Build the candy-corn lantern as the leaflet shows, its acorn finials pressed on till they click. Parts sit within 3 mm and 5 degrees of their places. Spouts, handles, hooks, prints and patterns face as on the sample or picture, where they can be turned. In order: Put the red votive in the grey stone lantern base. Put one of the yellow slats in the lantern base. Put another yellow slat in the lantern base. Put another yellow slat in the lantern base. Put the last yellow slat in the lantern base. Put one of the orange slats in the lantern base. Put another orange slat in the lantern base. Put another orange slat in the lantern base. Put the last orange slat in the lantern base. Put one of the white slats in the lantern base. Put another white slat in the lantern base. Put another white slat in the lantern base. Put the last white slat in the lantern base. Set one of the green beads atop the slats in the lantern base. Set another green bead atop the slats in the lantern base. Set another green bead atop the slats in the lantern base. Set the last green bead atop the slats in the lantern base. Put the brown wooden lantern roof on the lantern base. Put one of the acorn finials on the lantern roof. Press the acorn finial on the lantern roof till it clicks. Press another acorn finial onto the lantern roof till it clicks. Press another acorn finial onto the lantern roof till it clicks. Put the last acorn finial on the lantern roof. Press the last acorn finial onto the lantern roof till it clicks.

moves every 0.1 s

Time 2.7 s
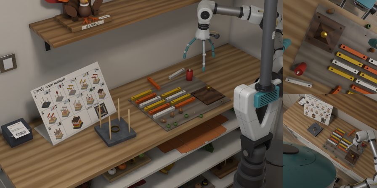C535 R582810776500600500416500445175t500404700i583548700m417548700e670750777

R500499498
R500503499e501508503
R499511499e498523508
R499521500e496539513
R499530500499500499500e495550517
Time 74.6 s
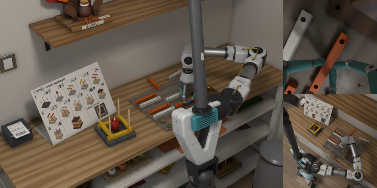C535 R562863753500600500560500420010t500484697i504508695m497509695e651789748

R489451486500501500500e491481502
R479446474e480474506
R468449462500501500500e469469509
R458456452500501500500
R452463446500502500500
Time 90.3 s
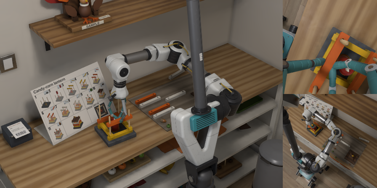C535 R472838679496600497450500587010t500484697i504508696m497508696e543776737

R500539499t500499500i500500501m500500501
R500526499i501500500m499500500
Rt500499500i501501500m499501500
Rt500499500i501500499m499500499
Rt500498500i501501500m499501500
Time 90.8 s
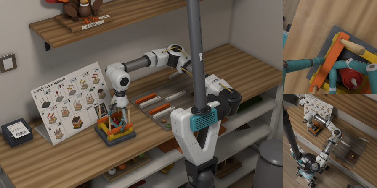C535 R472852679496600497450500586015t500481698i506510697m495510697e543781739

Rt500497500i502501500m498501500
R499499499i502501500m498501500
Rt500498500i508502501m491502501
Rt500499501i510501502m489501502
Ri510501502m490501502
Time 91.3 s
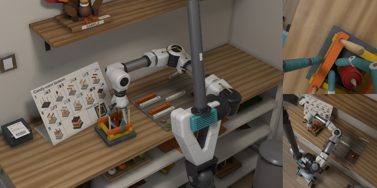C535 R472852679496600497450500586028t500477698i515512698m485512698e543781739

Rt500499501i506500502m494500502
Ri503500501m497500501
Ri502500501m498500501
R500497499
R500485499m499500500
R500469499
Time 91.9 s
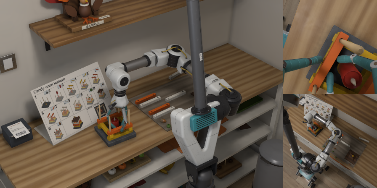C535 R472851679496600497450500586034t500477699i520512700m480512700e543781738

R500448499
R500432499
R500426499500503500500
R501430500500508499500
R503444505500515499500
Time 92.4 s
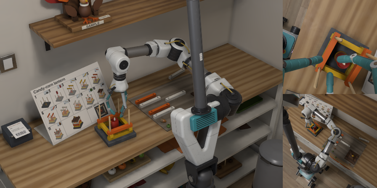C535 R472826680496600497453501588034t500477699i520512700m480512700e544769735

R506460513500522499500
R510478523500528499500
R513492531499533498500e524493514
R515503536499535498500e527497518
R516510538499537498500
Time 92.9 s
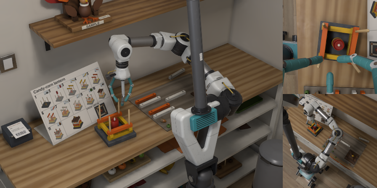C535 R476817689497600498489502599034t500477699i520512700m480512700e552763738

R516514538499537499500
R516516538499537499500
R517517537500537499500
R516517537500537498500
R516517537500537498500
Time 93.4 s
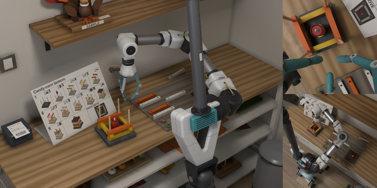C535 R482823704497600498535503593034t500477699i520512700m480512700e563765745

R516516537499537498500
R516516538499537499500e526504513
R516516538500537499500
R516516537500537499500
R516517537500537499500
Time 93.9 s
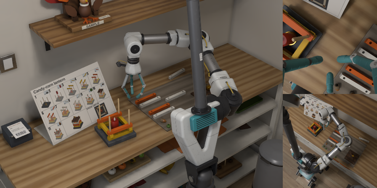C535 R488830720498600498577503563034t500477699i520512700m480512700e574766751

R515517537500537499500
R515517538500537499500
R516516538500537499500
R516516537500537499500
R516516537500537499500
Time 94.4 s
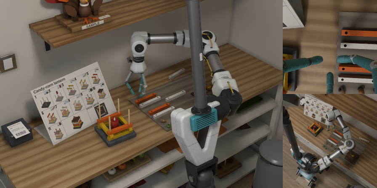C535 R495837736498600498599502516034t500477699i520512700m480512700e584769755

R516516537500537499500e520504505
R516516537501537499500e518506505
R516516537501537499500e517505504
R515519536501537499500
R515522534500537499500
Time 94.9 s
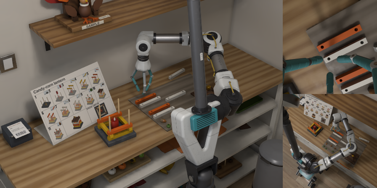C535 R501844751499600499593501464034t500477699i520512700m480512700e592771757

R513527530500536499500
R510529525500534499500
R506527516501529499500
R504522508501522499500
R502514503501514500500
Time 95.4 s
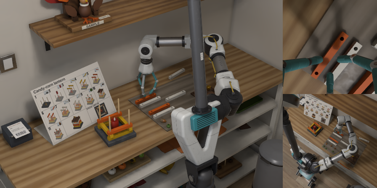C535 R506855762500600499567499426034t500477699i520512700m480512700e595776758

hold
hold
hold
hold
R499506499
